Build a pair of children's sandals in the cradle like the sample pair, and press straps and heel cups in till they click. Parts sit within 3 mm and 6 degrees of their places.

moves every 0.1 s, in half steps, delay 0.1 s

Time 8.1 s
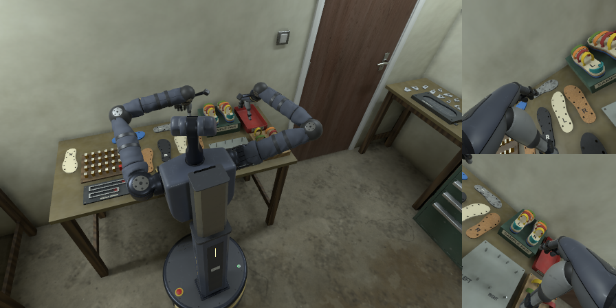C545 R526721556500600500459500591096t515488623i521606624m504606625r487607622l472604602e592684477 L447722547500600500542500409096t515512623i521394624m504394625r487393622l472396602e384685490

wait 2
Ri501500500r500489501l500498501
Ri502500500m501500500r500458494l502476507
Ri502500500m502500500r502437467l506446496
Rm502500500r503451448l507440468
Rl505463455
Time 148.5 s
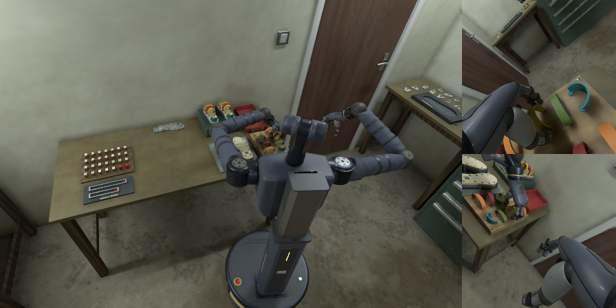C545 R648744552500600500438500578082t515498624i524595625m506595625r490541566l479539559e708721473 L581780573500600500406500467044t515483625i524425626m506425626r490460566l479461559e490731525

Lt500499500i500500499m500501499
Lt501493499i500500499m500501498r500500499l500500499
Lt501488498i499502499m500503498r500500497l501500497
L500488500t501487498i499505500m500505499
L500466500i499506499m500507498r500500497l501499497
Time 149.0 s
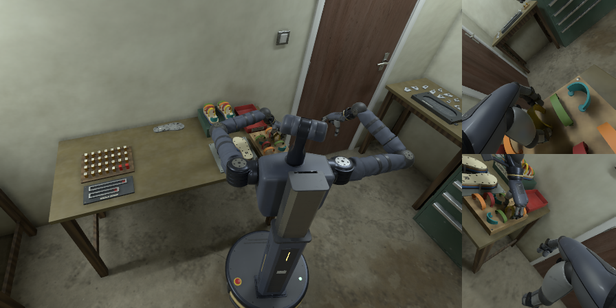C545 R648744552500600500438500578082t515498624i524595625m506595625r490541566l479539559e708721473 L581779573500600500406500467043t515482624i524425625m506425625r490460563l479461557e490730525

L500442500i500507499r500500497
L499428499l500500498e500460503
L487430493r500500497l500500498e487456499
L470442485
L450456473r500499497l500499498
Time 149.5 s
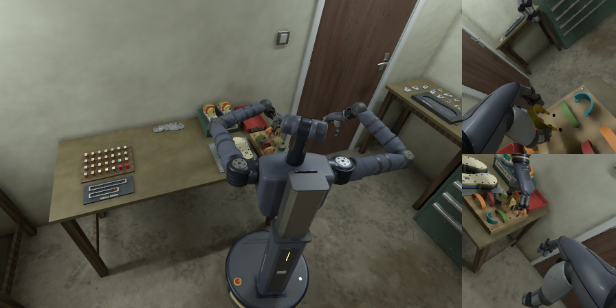C545 R648745552500600500438500578082t515498624i524595625m506595625r490541566l479539559e708721473 L578763572500600500406500467042t515482624i524426625m507425625r491460559l479460554e487722524

L431466462
L416480454
L411488451r499499499l500499499
L409496449e416500445
L411500451e419502440
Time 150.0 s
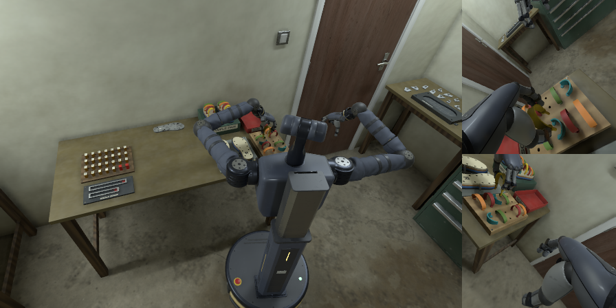C545 R648744552500600500438500578082t515498624i524595625m506595625r490541566l479539559e708721473 L557758560500600501406501466042t515482624i524426625m507425625r490459557l478459552e466720513

L411504451m500506499r500498499l500499499e422506434
L412510449e426508430
L418518452500500500500
L429526461
L450534473
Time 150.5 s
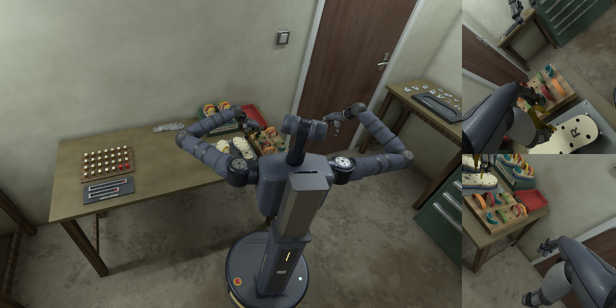C545 R648744552500600500438500578082t515498624i524595625m506595625r490541566l479539559e708721473 L535761548501600501406501466042t515482624i524426625m507425625r490457556l478458551e448723494

L476540487
L493534496
hold
hold
L500500500
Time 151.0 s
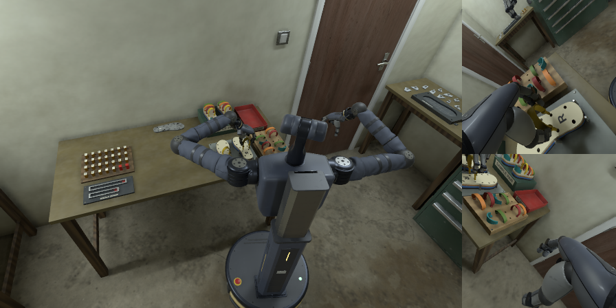C545 R648744552500600500438500578082t515498624i524595625m506595625r490541566l479539559e708721473 L531767546501600501406501466042t515482624i524426625m507425625r490457556l478458551e445726491

hold
L500502500
L499506501
L499510501
L499512501499500501500
L500512500
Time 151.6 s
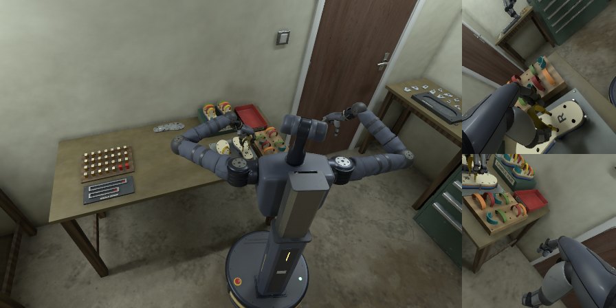C545 R648744552500600500438500578082t515498624i524595625m506595625r490541566l479539559e708721473 L531769546500600501406501466042t515482624i524426625m507425625r490457556l478458551e446726491

L501510499
L500510500
L500510500
L500510500
L500510500
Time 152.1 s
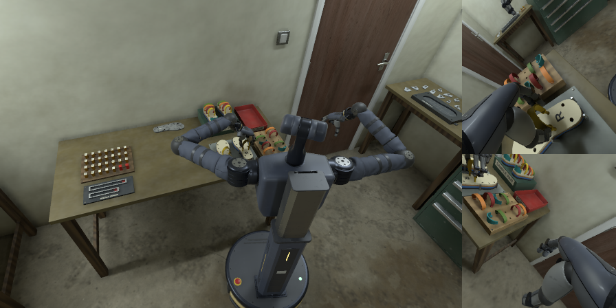C545 R648744552500600500438500578082t515498624i524595625m506595625r490541566l479539559e708721473 L531772546500600500406500466042t515482624i524426625m507425625r490457556l478458551e446727491

L500510500
L500510500
L499510499
L499512499
L500512500
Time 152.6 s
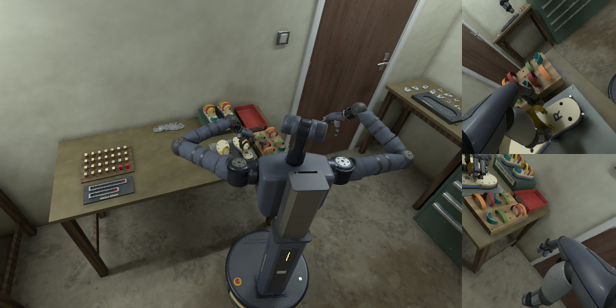C545 R648744552500600500438500578082t515498624i524595625m506595625r490541566l479539559e708721473 L531775546500600500406500466042t515482624i524426625m507425625r490457556l478458551e446729491

L500510500
L500508500
hold
hold
Lt501490498i499505499m500505499
